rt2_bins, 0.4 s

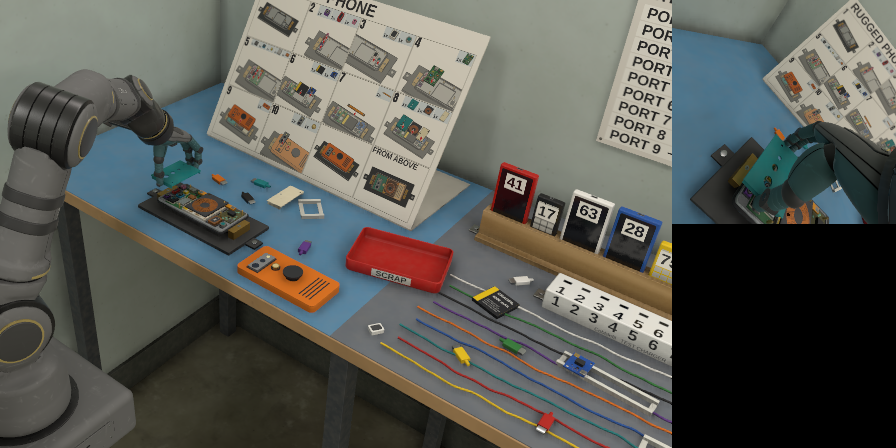R 527 170 72, 0 0 -100, 100 0 0, 67, tips 13 0 105, 17 80 105, 4 80 105. Base. Camera -313 -739 804, 69 45 -56, 58 -81 7

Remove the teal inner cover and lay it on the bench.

0 139 186 125 128 128 128 89 127 128 128 128 128 128 128 128 128 128 128 128
